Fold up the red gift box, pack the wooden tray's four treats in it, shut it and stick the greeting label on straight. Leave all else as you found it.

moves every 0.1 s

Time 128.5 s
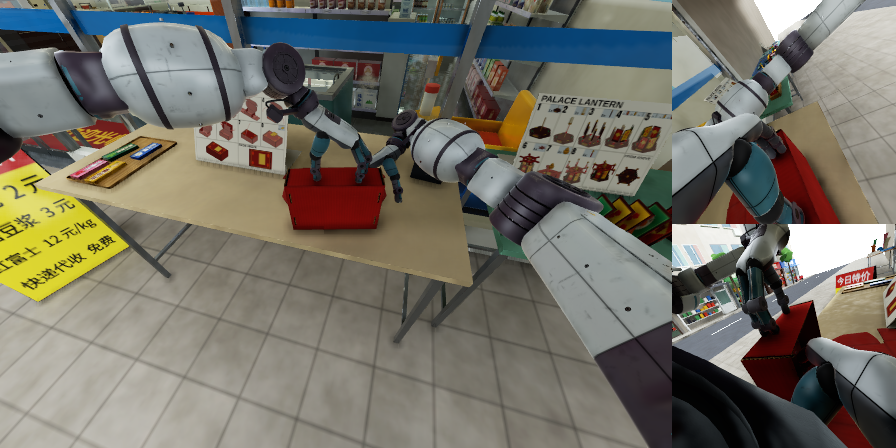C548 R530612375505564424400500493109t521496653i530626655m506625654e589570318 L500585370501600500400501502089t521497653i530389655m506387654e380524312 E500548

R500501502i501500500m500498500
R500501503i500498500m500497500
R500497509503503500500i500497500m500497500
R502490518510508500500i500498500m500497500
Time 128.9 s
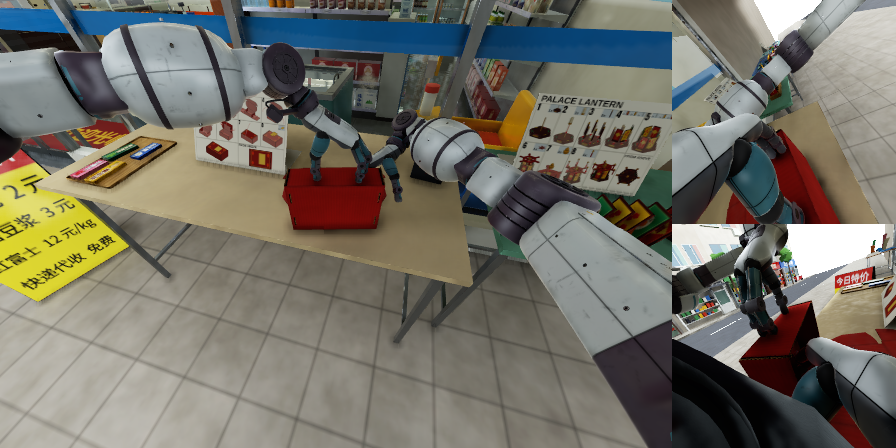C548 R530612377504565424400500495107t521496653i530624655m506623654e588569319 L500585370501600500400501502089t521497653i530389655m506387654e380524312 E500548

R503482525516508500500i500498500
R502477528520504501500i500498500
R499472526523501500500i500498500e516476499 L497494500500499501500t500501500i500498500m500499501
R499465520526500499500i500498500e528475493 L494474501t500503500i500495500m500496501
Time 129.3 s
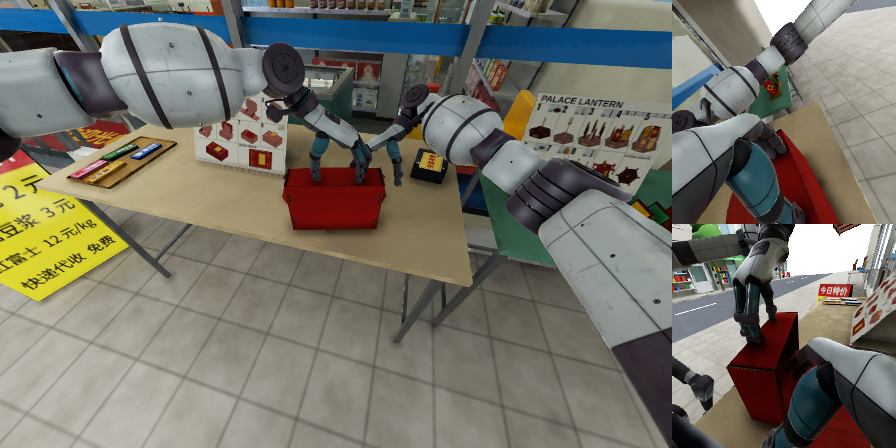C548 R530603389499583445400501502105t521496653i530621655m506621654e594562318 L499584370500600500400500501089t521497653i530388655m506387654e380524311 E500548

R502464510521504500500e535482488 L489465502498493498500t500506500i500493500m500494500
R508468499510511502500e535492486 L481478501494483494500t500506500i500493500m500494500
R510477496500518504500e536499481 L475495502491476492500
R508484497497523505500 L473503505490473491500
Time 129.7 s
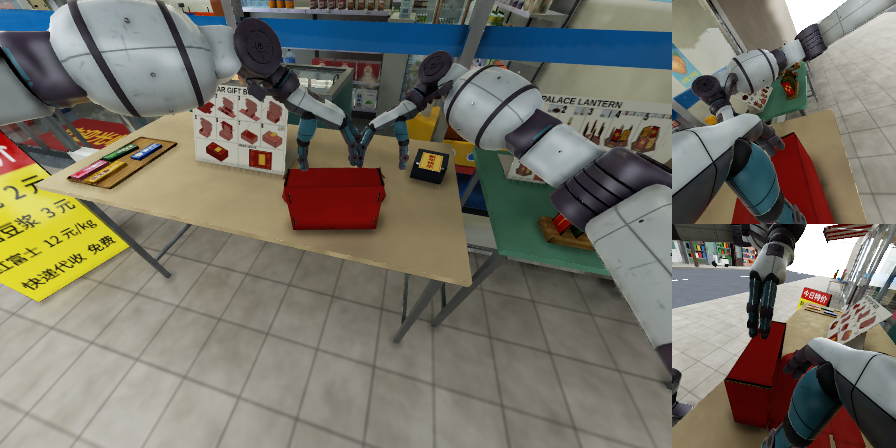C548 R532590392492592461401499517104t522496653i530620655m506621654e608556313 L492575371508599494402507480103t521504653i530380655m506380655e371520306 E500548

R508489497496526505500 L473506505490473490500
R509490495495528505500 L474505503491474490500e469503473
R509490492495528506500 L474505501491475491500e472499473
R509491490496528506500 L474504501492474491500
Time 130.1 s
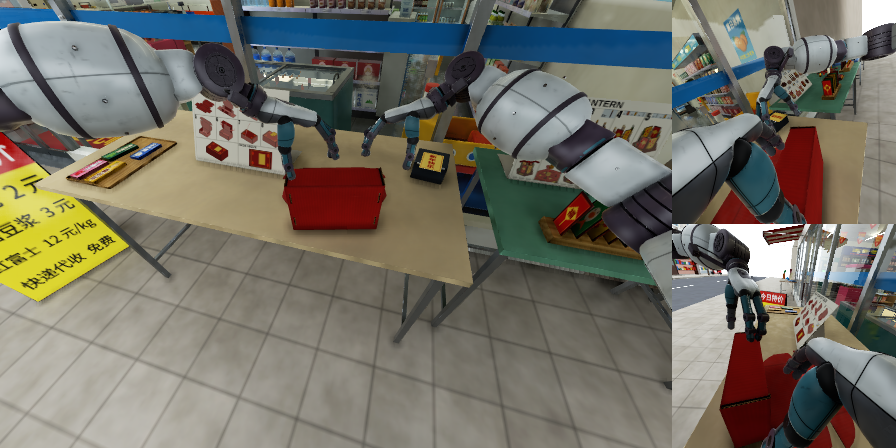C548 R534585390471588463416495554104t522496653i530620655m506621654e625558301 L482577372526595486419514442104t521504653i530379655m506380655e358522294 E500548

R509495489496527505500 L474505502492474491500
R508497487496527505500 L474506502491474491500e479494473
R507499486496528505500e536496462 L474506502491474491500e482491473
R508500485496528506500e533492463 L475505501491474491500e483492475
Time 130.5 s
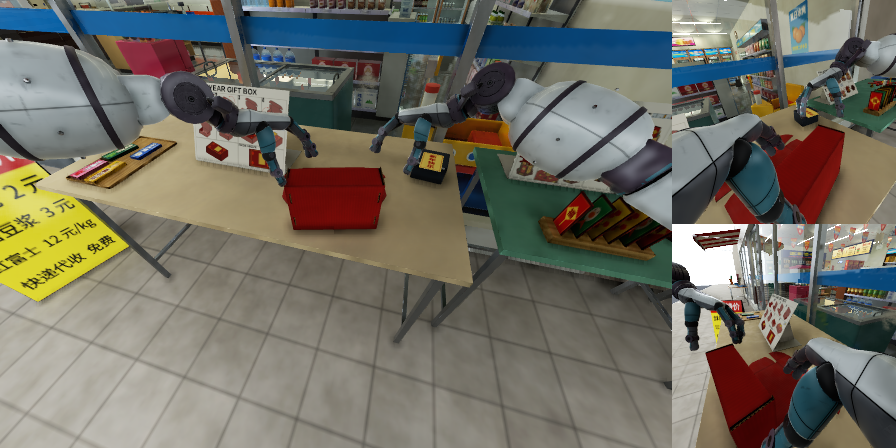C548 R536583385455585472440495580104t522496653i530620655m506621654e640557285 L473579373542590487446513417104t521504653i530379655m506380655e349520282 E500548

R507500485496527506500e529490465 L475504501491475491500e485492476
R506503484496527505500 L475505501491475491500
R506502483496526504500 L473506501492475491500
R506501482497524504500 L471506502493477492500
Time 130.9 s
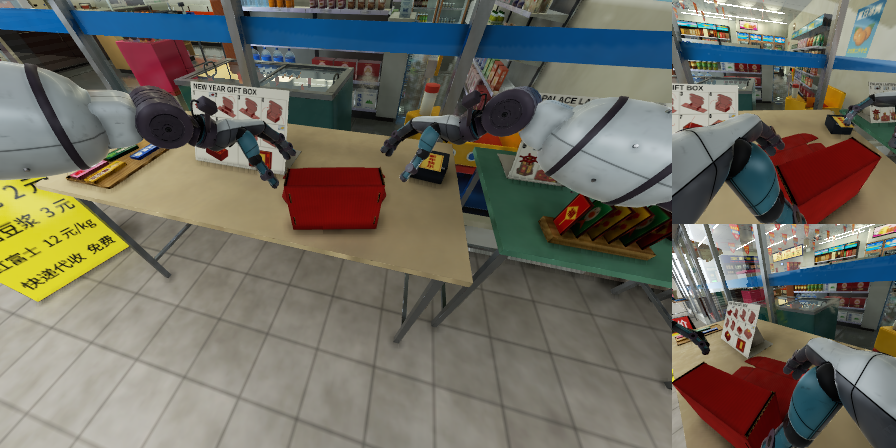C548 R539583379439579491482498598104t522496653i530620655m506621654e651553271 L461580374560580496487505401104t521504653i530379655m506380655e342518272 E500548

R504501485497518504500 L476505501494484495500
R501501492499509502500 L489503501497493498500
L498501501
hold
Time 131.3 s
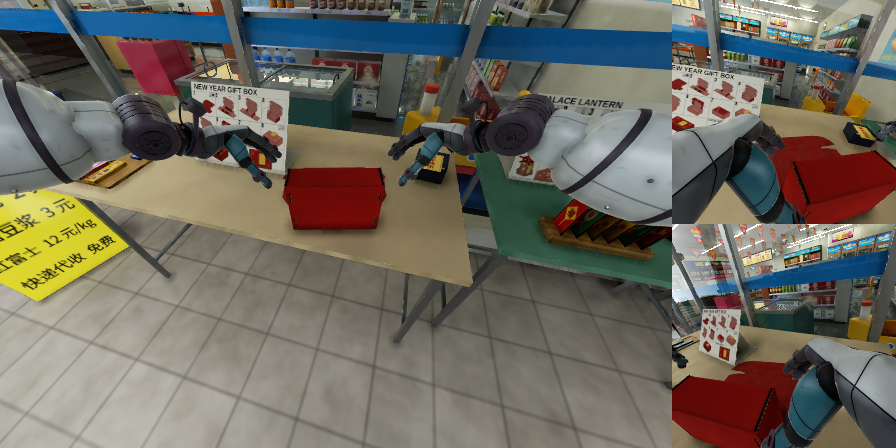C548 R540583375436577500499499600104t522496653i530620655m506621654e655552266 L455581374565576501501500400104t521504653i530379655m506380655e339520268 E500548

hold
hold
hold
R500499498 L500499499
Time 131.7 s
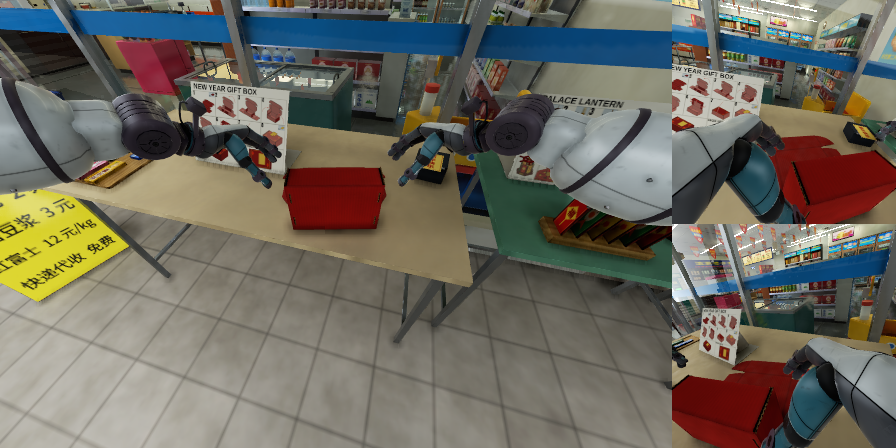C548 R540583375436577500499500600104t522496653i530620655m506621654e654552266 L455581374564577501501500400104t521504653i530379655m506380655e339520267 E500548

R500498497 L501499498
L501499498
hold
hold
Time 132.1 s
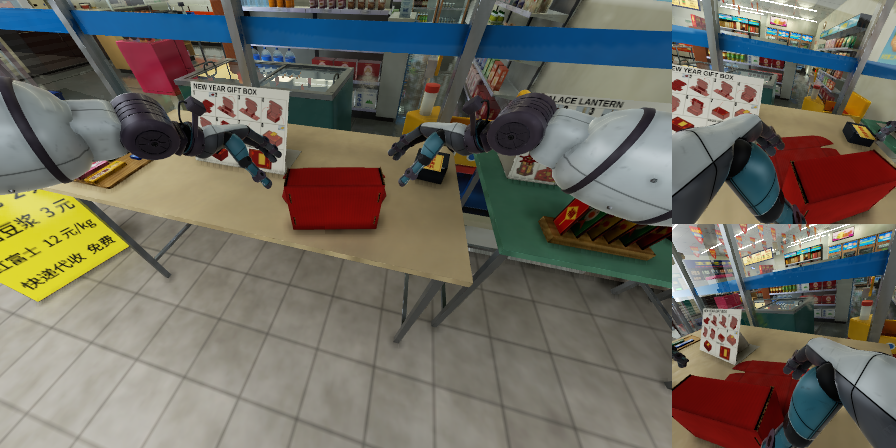C548 R540582374436577500499500600104t522496653i530620655m506621654e655552265 L455581373564577501501500400104t521504653i530379655m506380655e339520267 E500548

hold
R493508499 L506509500e503497505
R486516497e496505505 L512517500e507501511
R484521496499500501500e495506506 L515521501
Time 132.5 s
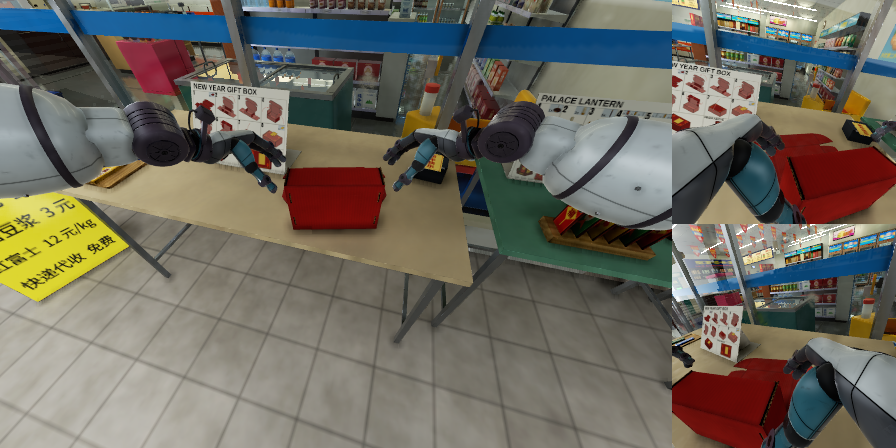C548 R537586374436577499499500600104t522496653i530620655m506621654e654553267 L457584373564577501501500400104t521504653i530379655m506380655e340520270 E500548

R484519497e495507506 L514520502
R484522496e495511506 L514522500
R485517497e495509506 L513518500500500500500
R491511497 L508511500
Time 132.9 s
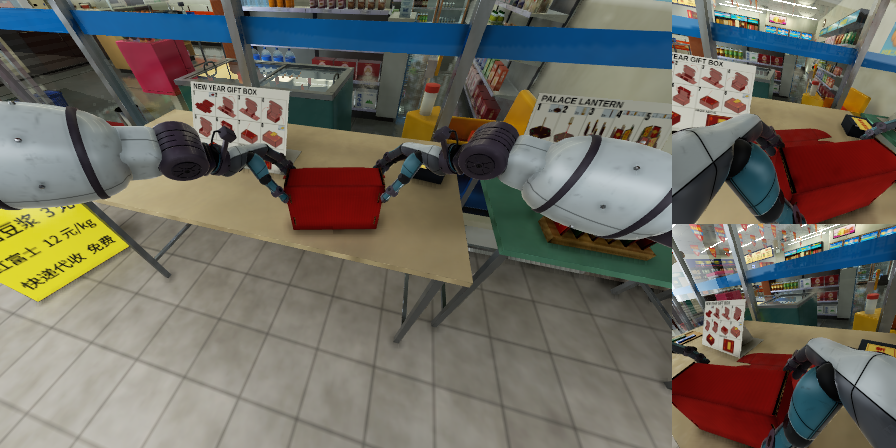C548 R529595372435576499499501600104t522496653i530620655m506621654e652557269 L464594374564577500501500400104t521504653i530379655m506380655e343524275 E500548

L503504500
hold
Rt500502500i500499500m500498500 Lt500499500m500501500
Rt500505500i500495500m500495500 Lt500495500i500504500m500505500
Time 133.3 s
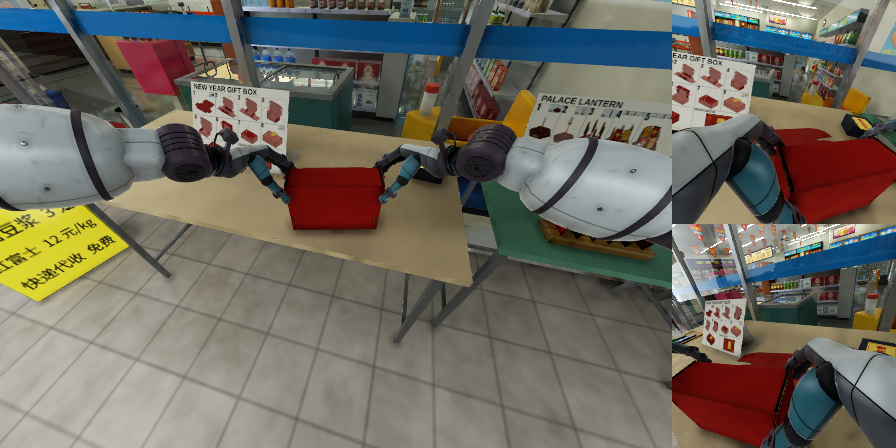C548 R529595372435576499499501600102t522497653i530619655m506620654e651557270 L464594374564577501501500400103t521503653i530380655m506380655e343525276 E500548

Rt500508500i500492500m500491500 Lt500492500i500507500m500508500
Rt500510500i500490500m500490500 Lt500490500i500510500m500510500
R500500500t500511500i500490500m500489500 Lt500490500i500510500m500510500
Rt500505500i500497500m500495500 Lt500490500i500510500m500510500
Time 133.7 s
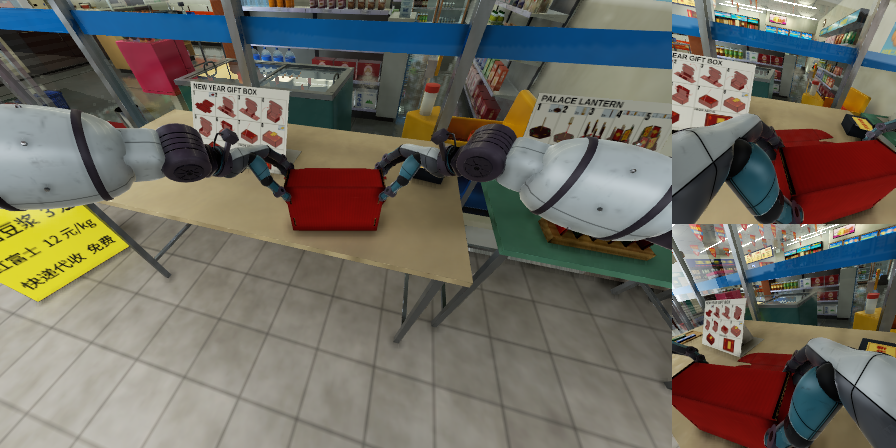C548 R529595372435576499499501600083t522506653i530610655m506609654e651557270 L464594374564577501501500400083t521494653i530389655m506391655e343525276 E500548

Rt500509500i500495500m500499500 Lt500502500i500498500m500505500
Rt501521499i500487500m500496499 Lt500495500i500502500m500501499
Rt502530498i499481500m500492499 Lt501483500i500509500m500503499
Lt501471498i500517500m500507499
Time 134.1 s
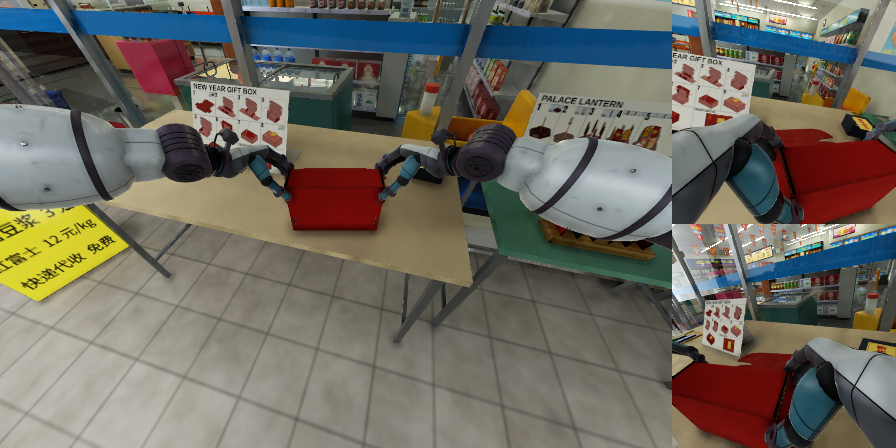C548 R529595372436576499499501600079t521509653i530609655m506608654e651557270 L464594374564577501501500400080t521492653i530390655m506393654e343525276 E500548

Rt502531497i499478499m500489499 Lt501469497i500519499m500509499
Lt501469497i499521499m500511499
Rm500489499 Li499522499
Lt502470497m501510499
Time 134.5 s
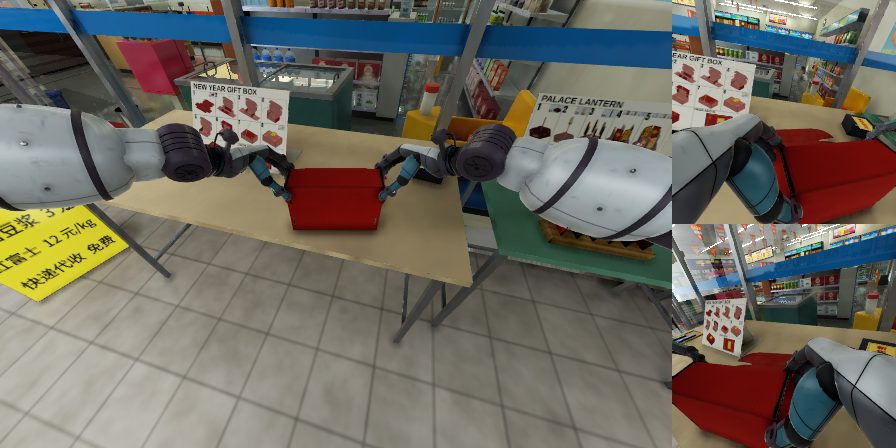C548 R529595372436576499499501600078t522509653i530607655m505607654e651557270 L464594374564577501501500400077t521490653i531391655m505395654e344525276 E500548

R500500500
hold
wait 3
R501501501
hold
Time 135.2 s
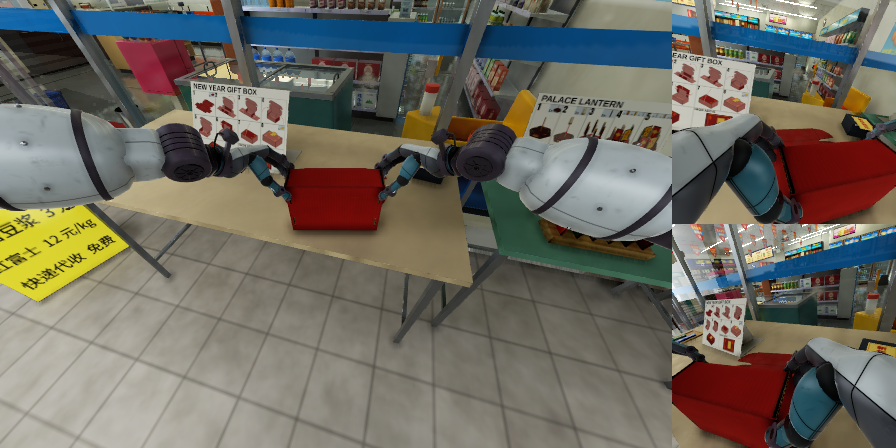C548 R529595372436577499499501600078t522509653i530607655m505607654e651557270 L464594374564577500501500400077t521490653i531391655m505395654e344525276 E500548

hold
hold
R500501491500501500500 L500500492
R501500482 L500500483
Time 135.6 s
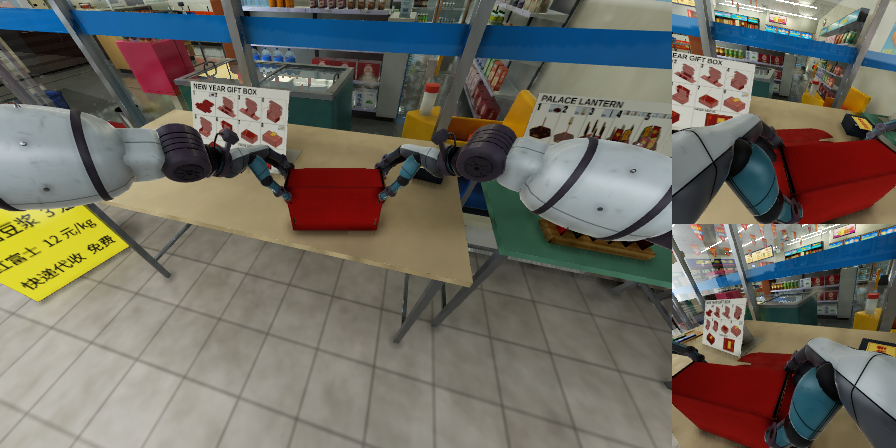C548 R529595371436577499499501600077t522509653i531607655m505607654e652557269 L464594372564577500501500400077t521490653i531391655m505395654e343525275 E500548

R501500477 L500499477
R500501476 L500499477500501500500
R500501477500501501500 L501500479e493501488
R501501478 L501500480e493500488
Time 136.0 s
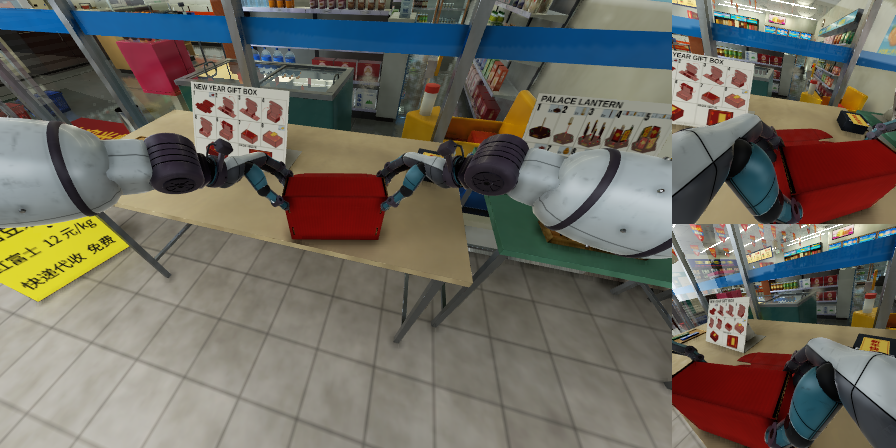C548 R530595361436576500500500600077t522509653i531607655m505607654e655557263 L464594363564577500500500400077t521490653i531391655m505395654e340527270 E500548

R501501478 L501500479e492500487
R501501479t501524498i498485499m501492499 L500500480500501499500t501477498i498516499m501507499e494501488
R500500486t500508500i499495500m500497500 L500499488t500492500i499505500m500502500e496501492
Rt500499500i500501500m500501500 L500500496499501500500t499500500i500499500m500499500e499501498
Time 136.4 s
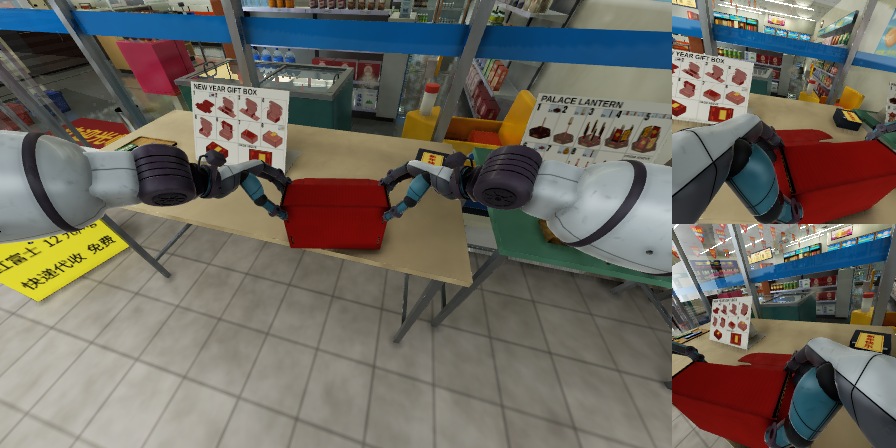C548 R530595353435576500500500600078t522508653i530607655m505607654e658556258 L464594356564577500500501400078t522491653i531390655m505395654e337528265 E500548

Lt500501500
R500501501i500501500m500501500 Lm500499500
R500500500500501500500t499500500i500501500m500501500 Lt500501500i500499500m500499500
Rt500498500i500503500m500503500 Lt500502500i500497500m500496500
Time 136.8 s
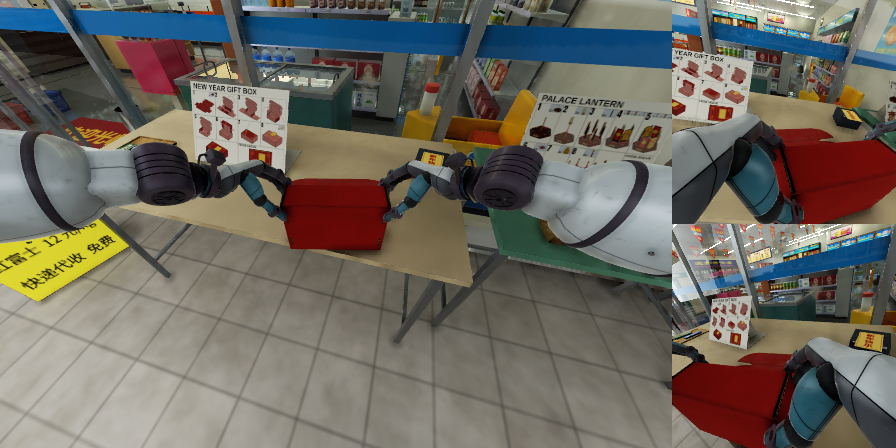C548 R530595353435576500501500600082t522506653i531609655m505608654e658556257 L464594355564577499500500400081t522493653i531389655m505394654e337528265 E500548

R500500500500500500500t500493500i500507500m500507500 Lt500507500i500493500m501490500
Rt500490500i499510500m501509500 Lt500510500i499490500m501487500
Rm501508500 Li499493500m501491500
Rt500497500i499503500 Li499498500
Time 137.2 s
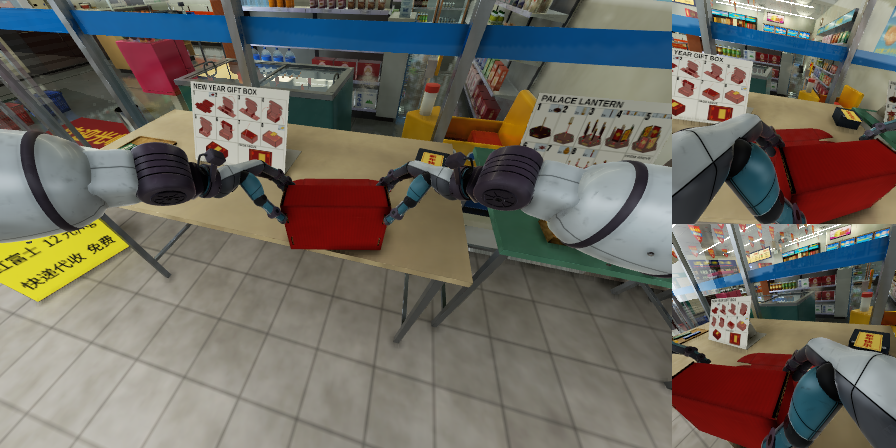C548 R530595353435576500501500600101t522497653i530619655m506618654e658556257 L464594355564577499499500400102t522502653i530378655m506381654e337528265 E500548

Li500502500
Li500503500
R500499500 L500499500
R502496500 L498496500
R510481500 L490481500
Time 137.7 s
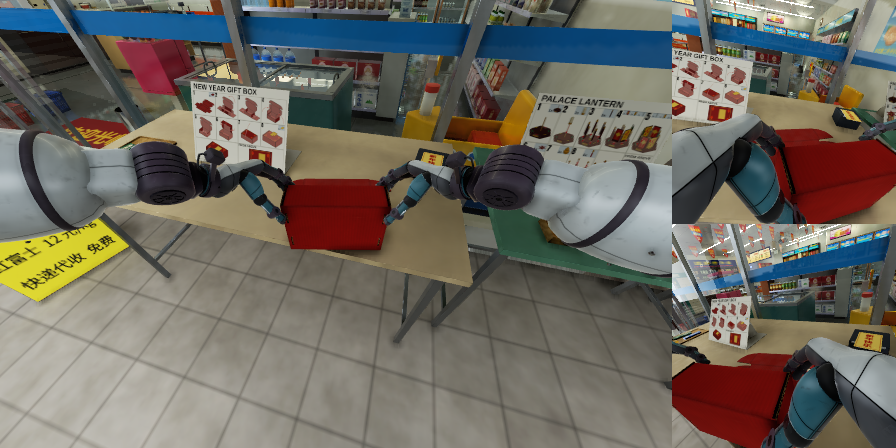C548 R530595353435576500501500600102t522497653i530620655m506619654e658556257 L464594355564577499499500400102t521503653i530381655m506380654e337527265 E500548

R517466501501499499500 L484466501501501500500
R516465503503492496500 L484465503504508504500
R512475506506484493500e501484502 L488475507506516508500e501480498
R509485512507480491500 L491485513507520509500
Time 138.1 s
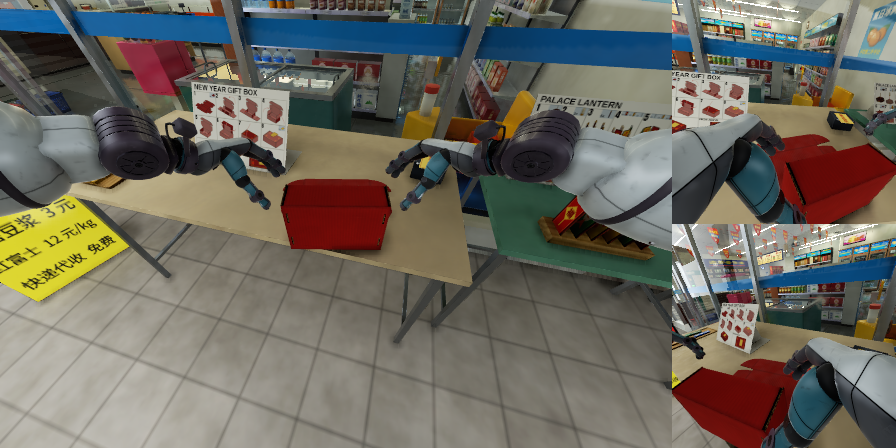C548 R536582354440580497489496599102t522497653i530620655m506619654e660549256 L458581357559581496488505401102t522503653i530381655m506380654e335522260 E500548

R508491516507479490500 L493490517507521509500e504496509
R507494518508479490500 L493494517508522509500e506505514
R506495519509477490500 L493495518509523510500e508506518
R505496519509476489500 L494497519510524511500e510505521
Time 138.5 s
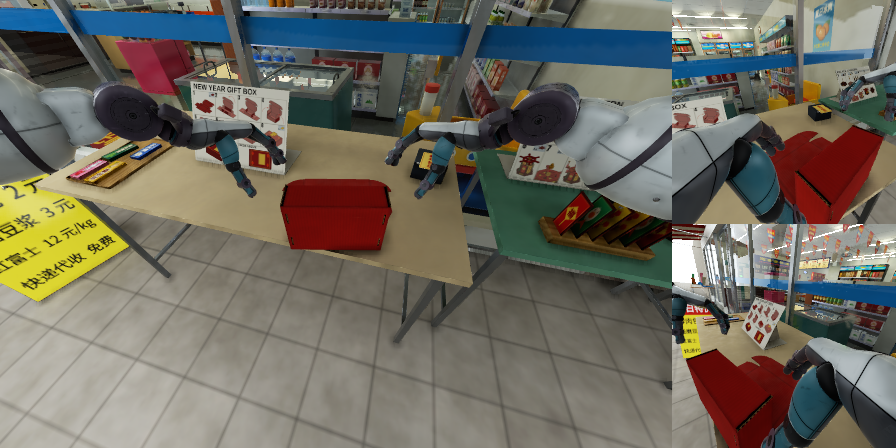C548 R540579361455589490457488589102t522497653i530620655m506619654e657548262 L454578364545589490456512411102t522503653i530381655m506380654e338521265 E500548

R505499520509476489500 L496500520509525511500e512504524
R505502521509476489500 L496501521509524511500e515504527
R504502521510476489500 L496501521510524511500e517502528
R504502519510476488500 L496502520510524511500e518502528
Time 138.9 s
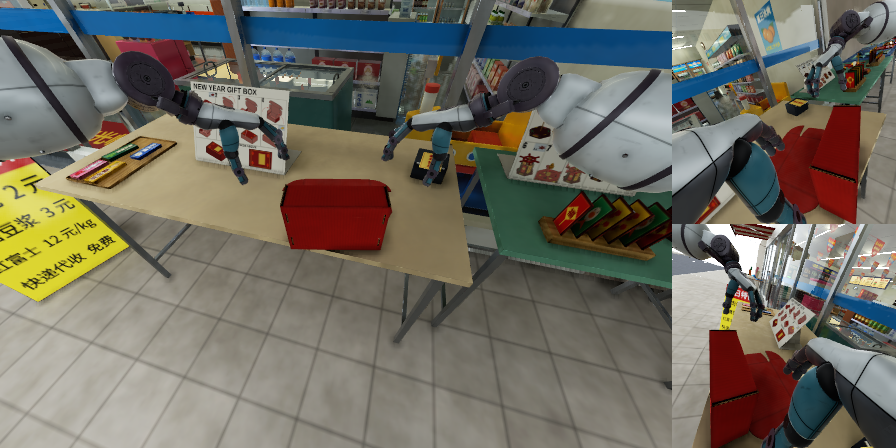C548 R543580369474596490426486566102t522497653i530620655m506619654e650549274 L451578372525596490425513435102t522503653i530381655m506380654e344523276 E500548

R504500519510476488500 L496501520510524511500e518502527
R503501515507481491500 L497502515507519509500e515499520
R501501508503491495500 L498501507503509504500
hold
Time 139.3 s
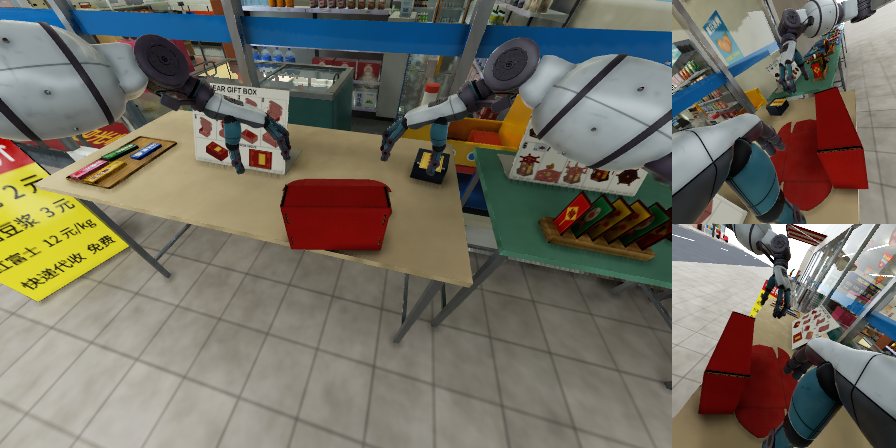C548 R545581376488599495410491543102t522497653i530620655m506620654e644549283 L450579378512599495409509458102t522503653i530381655m506380654e350523284 E500548

hold
hold
hold
hold
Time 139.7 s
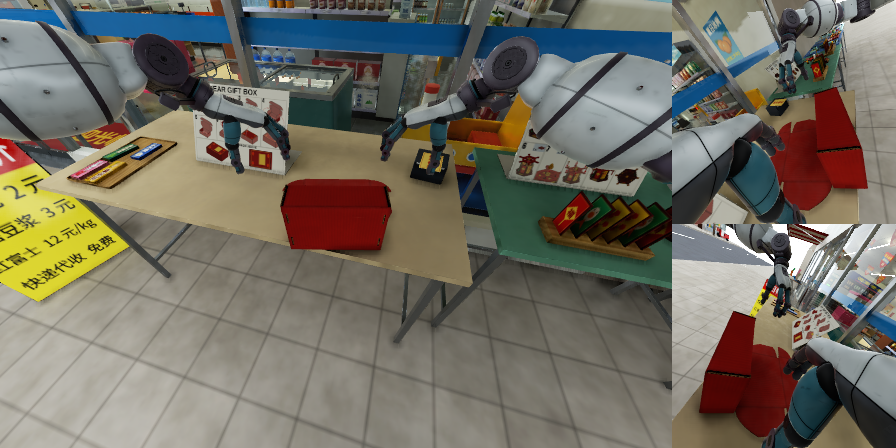C548 R545580376488599495410491543102t522497653i530620655m506620654e644549283 L449579379512599495410509458102t522503653i530381655m506380654e350523284 E500548

R500501501 L501502502
hold
hold
hold
Li500499500m500501500
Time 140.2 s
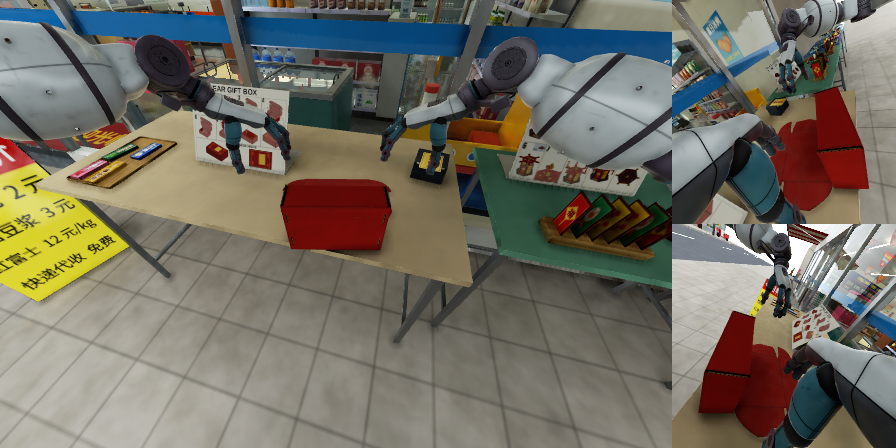C548 R545580376488599495410491543102t522497653i530620655m506620654e644549283 L450579379512599495410509458102t522503653i530381655m506380654e350523285 E500548

Lt500502500i498497500m500517498
Lt500506499i495493499m500542484
Lt500509499i493492498m501558456
Lt500508499i494494498m502542449
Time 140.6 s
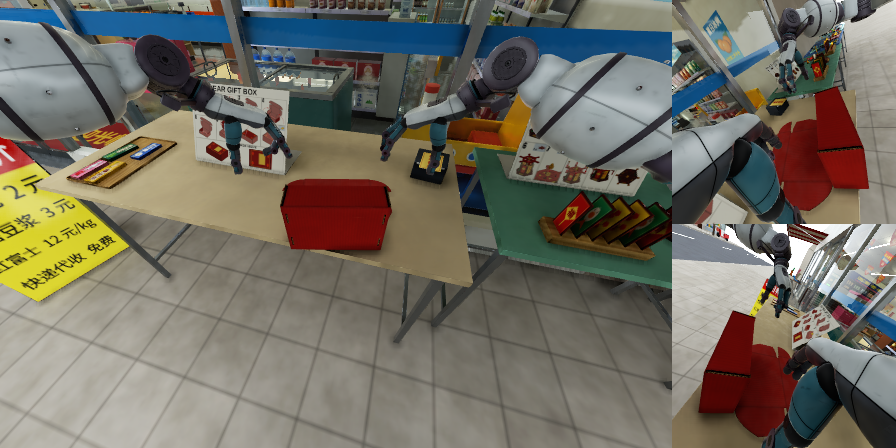C548 R545580376488599495410491543102t522497653i530620655m506620654e644549283 L450579379512599495410509458087t521512652i524373653m507436622e350523285 E500548

Lm502520460
Lm501505482
Lm501502493
Li500499500
hold
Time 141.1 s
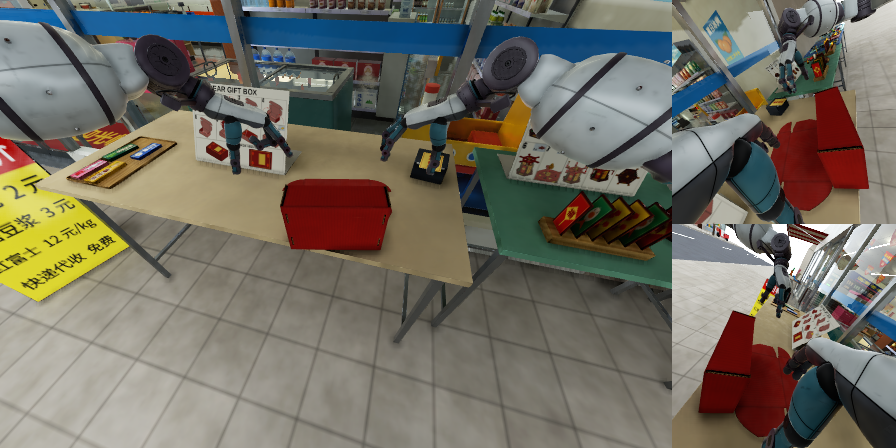C548 R545580376488599495410491543102t522497653i530620655m506620654e644549283 L450579379512599495410509458085t522514652i522370653m509446594e350523285 E500548

Rm500498500 Lm500500499
Rt500497500i498503500m500482497
Rt500493500i495507499m500455480
Rt500491499i493508498m502443453
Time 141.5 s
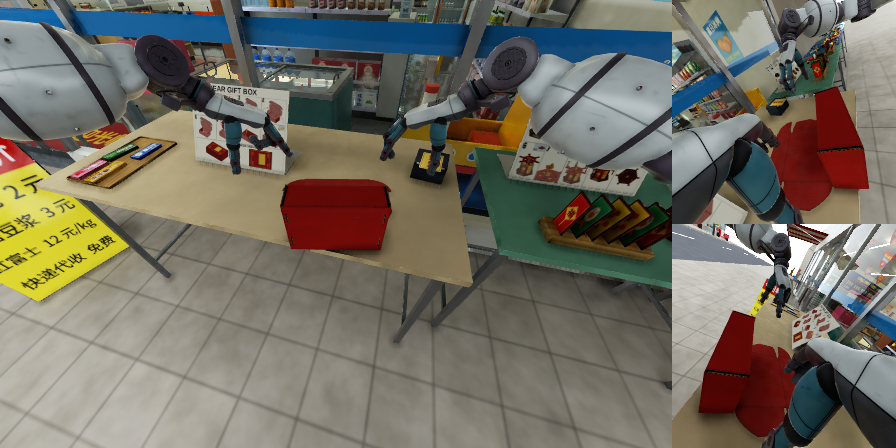C548 R545580376488599495410491543096t522493653i527624655m506596648e644549283 L450579379512599495410509458085t521514652i522370653m509446593e350523285 E500548

Rt500493499i494506498m503458450
Rm502483467
Rm501496488
Rm500499493
